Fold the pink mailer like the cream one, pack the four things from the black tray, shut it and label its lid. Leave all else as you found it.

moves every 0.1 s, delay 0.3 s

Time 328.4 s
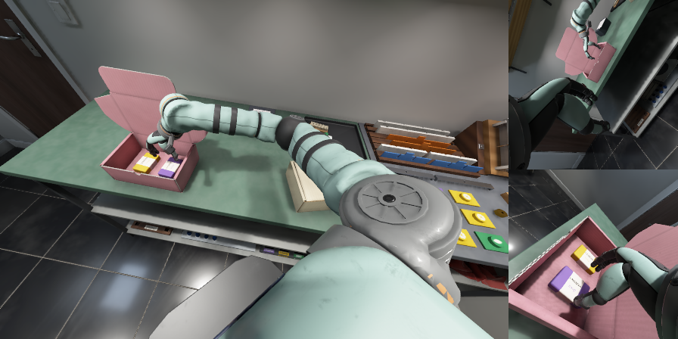C553 R441603343500600502403500525062t513502604i518576605m504576605e537570339 L386585237486596522469517407043t512489604i518433605m503433605e411517145 E464547

R555494493508500497500
R556495493508500497500i500502500
R556496497507499497500
R551497501506499497500
R531498501504500498500e528502493
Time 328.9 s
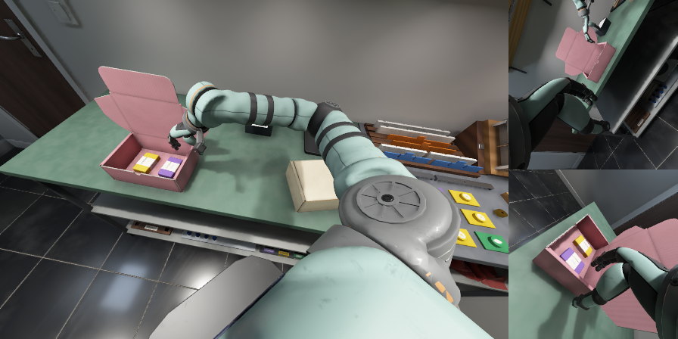C553 R467595340503599516403499526065t513500604i518578605m504578605e560563342 L386585237486596522469517407043t512489604i518433605m503433605e411517145 E464547

R511499500e506522494
Re496530495
R509500504m500501500e504524493
R529499512502500499500e528505489
R544497521503500499500e546489484
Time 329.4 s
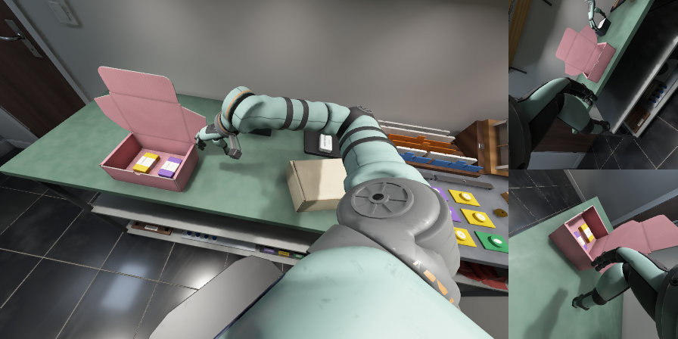C553 R481595340506597522403500525066t513500604i518579605m504578605e572567338 L386585237485596522469517407043t512489604i518433605m503433605e410517146 E464547

R548498527e547484480
R545499532501500500500
R542500535
R541500536
R542499534e523487482
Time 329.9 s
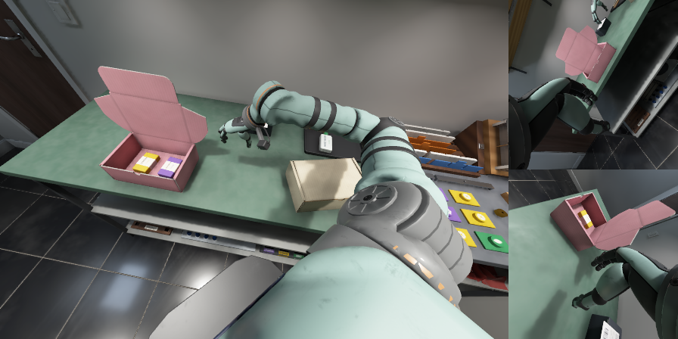C553 R502594353506597525403500525066t513500604i518579605m504579605e593563329 L386585237485596523469517407043t512489604i518433605m503433605e410517146 E464547

R544499532
R546499529
R547500526e514498485
R549500524e512511485
R550500521e511515485
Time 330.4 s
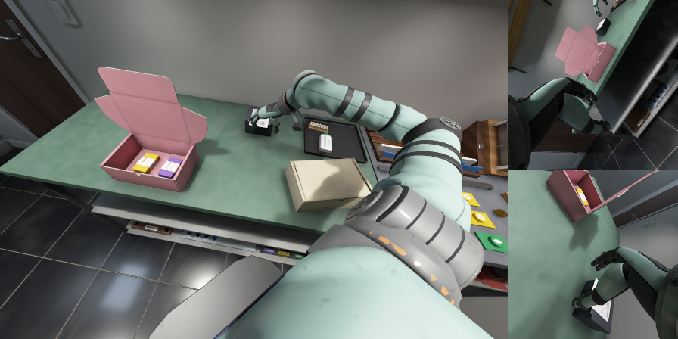C553 R523595370506597525403499525066t513500604i518579605m504579605e606556320 L386585237486596522469517407043t512489604i518433605m503433605e410517145 E464547

R552501517e511514484
R553501512500499499500
R553501508
R553502505
R554502503
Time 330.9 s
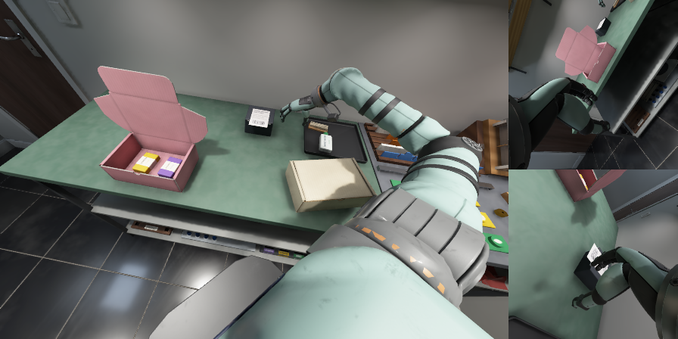C553 R554595383505597525403499524066t513500604i518579605m504579605e614561309 L386585237486596522469517407043t512489604i518433605m503433605e410517145 E464547

R554503502
R552506501
R545513500
R530526500
R514530499
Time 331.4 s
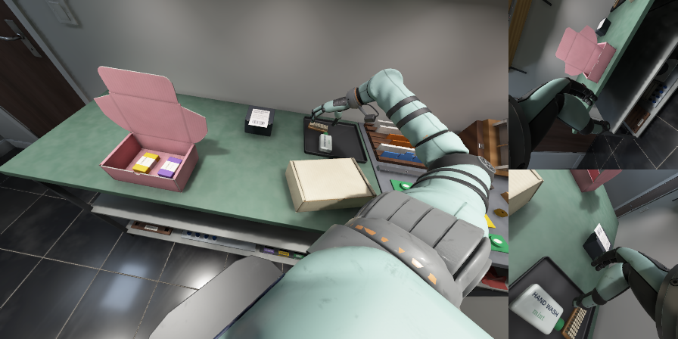C553 R581597386505597525403499524066t513500604i518579605m504579605e617565303 L386585237486596522469517407043t512489604i518433605m503433605e410517146 E464547

R504517499
hold
hold
hold
hold
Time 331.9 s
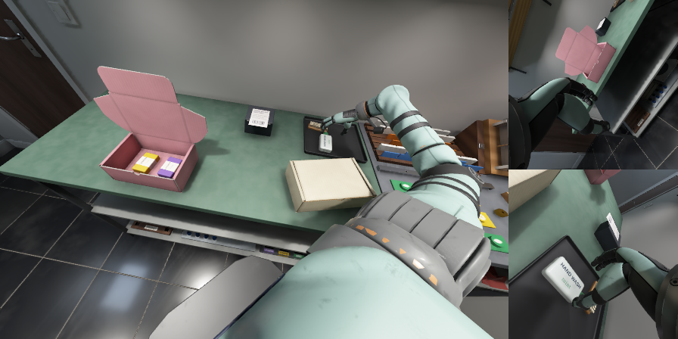C553 R592607386506597525403500524066t513500604i518579605m504579605e617571301 L386585237485596522469517407043t512489604i518433605m503433605e410517145 E464547

hold
R500498498
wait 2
R499513498t500499500
R498528497
R498530498
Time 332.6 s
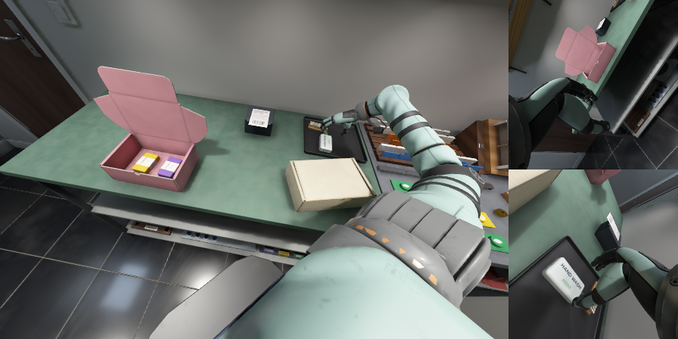C553 R592607386506597525403500524066t513500604i518579605m504579605e617571301 L386585237485596522469517407043t512489604i518433605m503433605e410517146 E464547

R499525499t500503500i500497500m500497500
R500517499i500498500m500499500
R500508498t500507501i500495501m500498500
R500502498t500501500i500499500m499500500
Rt500505500i500496500m500498500
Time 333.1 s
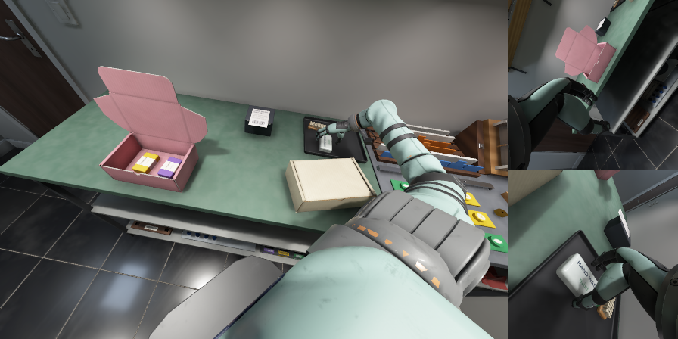C553 R591621386506597525403500524065t513501604i518577605m504578605e614579300 L386585237485596522469517407043t512489604i518433605m503433605e410517145 E464547

Rt500500499i500499500m500498500
Rt500502500i500499500
Rt500507500i500495500m500496500
Rt500505500i500496500m500495500
Rt500504500i500496500m500491500
Rt500499500i500500499m500495500
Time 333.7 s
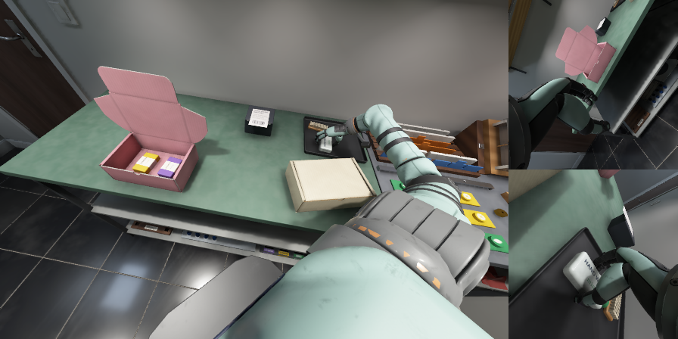C553 R591623385506597525403500524056t513506604i518573606m503575605e614580300 L386585237485596522469517407043t512489604i518433605m503433605e410517146 E464547

Rm500498500
Rt500506500i500497500
Rt500512499i500494500m500498499
Rt500516498i500492500m500497499
Rt500514498m500496499
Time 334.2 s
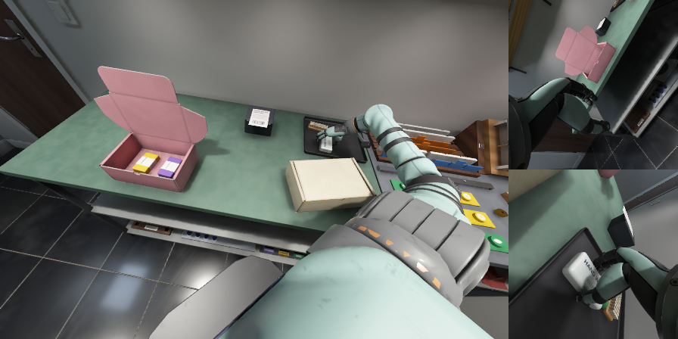C553 R591623385506597525403500524047t513510605i518569605m504569606e614580300 L386585237485596522469517407043t512489604i518433605m503433605e410517146 E464547

Rt501514498i499490499m500494499
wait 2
R500483499
R500466499
R500455499
R498451499
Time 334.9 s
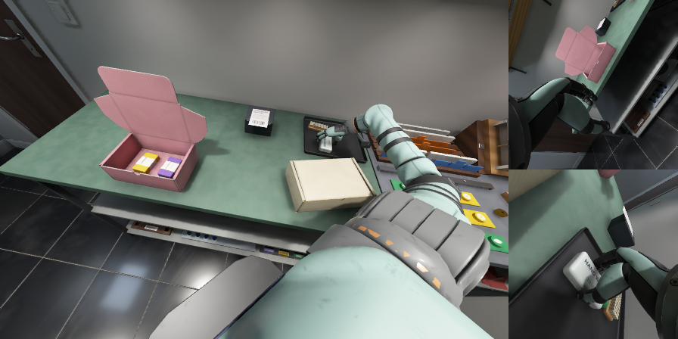C553 R591622385506597525403500524045t513511604i517569605m503569605e615578300 L386585237485596522469517407043t512489604i518433605m503433605e410517146 E464547

R485454497
R470462497
R458476496
R450490495
R447496495
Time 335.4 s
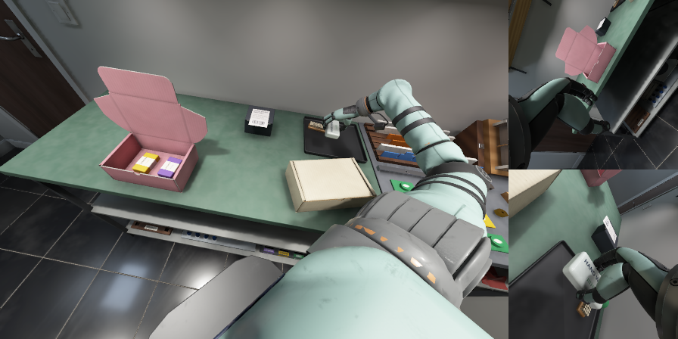C553 R588601385506597525403500524045t513511604i517569605m503569605e618567301 L386585237485596522469517407043t512489604i518433605m503433605e410517146 E464547

R446497495
R447498493
R447498490501501501500
R448497486
R449498482
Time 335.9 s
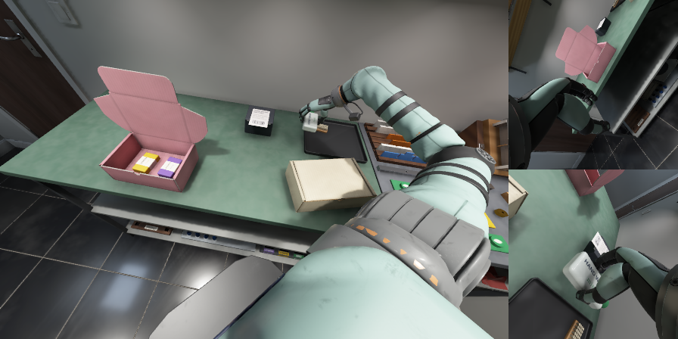C553 R561595383507597525403501524045t513511604i517569605m503569605e616561306 L386585237485596522469517407043t512489604i518433605m503433605e410517146 E464547

R450498478
R451498475
R453498472e483501518
R454497470e480510519
R456497468
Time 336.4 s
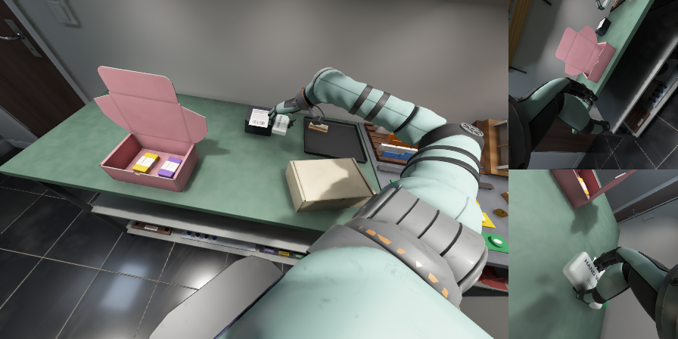C553 R533595375507596525403501525045t513511604i517569605m503569605e610554315 L386585237485596522469517407043t512489604i518433605m503433605e410517145 E464547

R458498466
R458498464
R458498464t499514498i500490499
R458498466
R456498469e451522520
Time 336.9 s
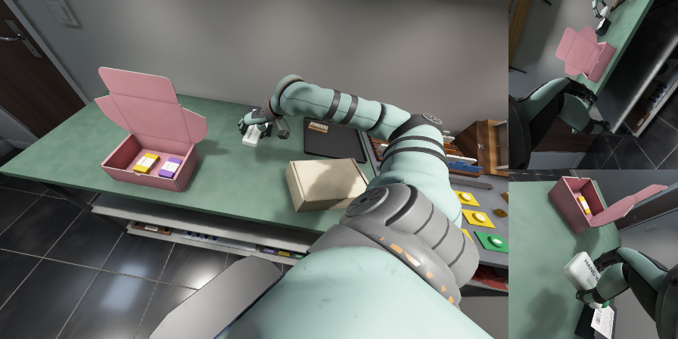C553 R506595356507596525403500525045t513511604i517569605m503569605e595560328 L386585237485596522469517406043t512489604i518433605m503433605e410517146 E464547

R453499476
R450499484
R448500491
R447500498
R448501502
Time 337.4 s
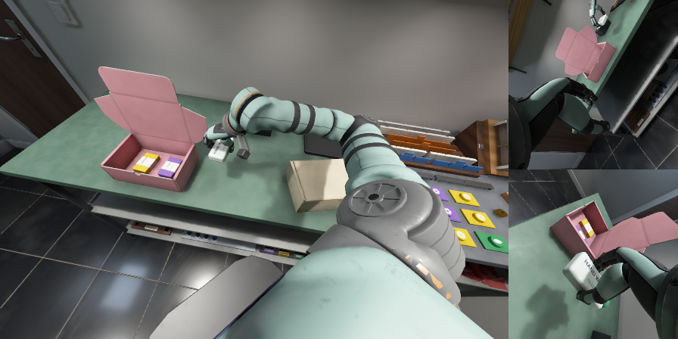C553 R480595341507596525403500525045t512511604i518569605m503569605e567570339 L386585237485596522469517406043t512489604i518433605m503433605e411517145 E464547

R449501504
R448501506
R448501506t502514498
R448501506
R448502507
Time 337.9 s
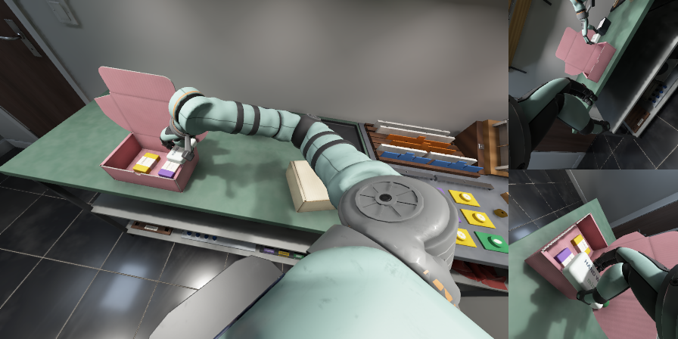C553 R451596340507596525403501525045t512511604i518569605m503569605e537572338 L386585237485596522469517407043t512489604i518433605m503433605e411517145 E464547

R449502507
R453501506
R472500504
hold
hold
